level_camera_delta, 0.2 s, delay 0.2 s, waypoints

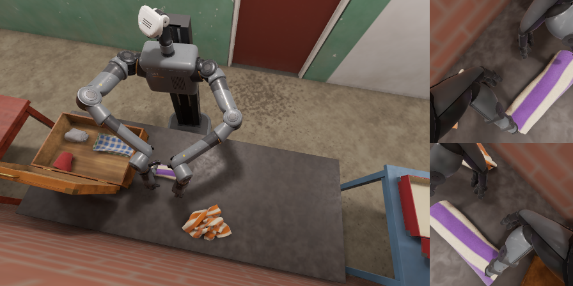R -306 1152 279, 10 91 41, 1 41 -91, 96, tips 17 -11 122, 29 104 124, 6 106 124, -18 105 121. L -161 1149 240, 10 91 41, 42 -41 81, 96, tips 17 11 122, 29 -104 124, 6 -105 125, -18 -105 121. Base. Camera 1999, 2 92 39, 100 -3 0

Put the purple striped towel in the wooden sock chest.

R502486522472500507500t500500500i500500500m500500500r500500500 L505489521472500507500t500500500i500499500r500500500 B500500500
